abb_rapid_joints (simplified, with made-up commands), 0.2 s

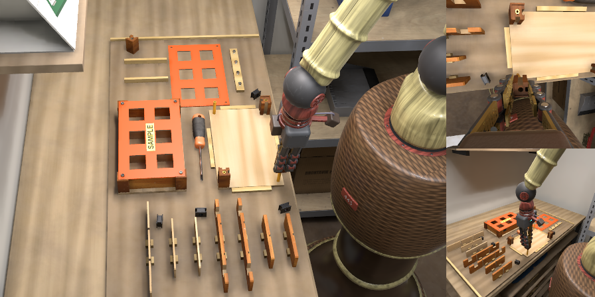R joints 8 -9 42 120 -19 31 31, 358 -92 114, -7 -16 -98, -39 -91 17, 25. Torso joints 298. Base. Camera 978 623 1208, -35 -55 -75, -87 48 5
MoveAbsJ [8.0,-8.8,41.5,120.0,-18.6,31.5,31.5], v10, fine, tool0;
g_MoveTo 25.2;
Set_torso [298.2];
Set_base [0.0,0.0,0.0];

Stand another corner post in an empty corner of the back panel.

MoveAbsJ [8.0,-8.6,41.9,119.8,-18.9,31.0,31.8], v20, fine, tool0;
g_MoveTo 13.7;
Set_base [0.2,0.0,0.0];
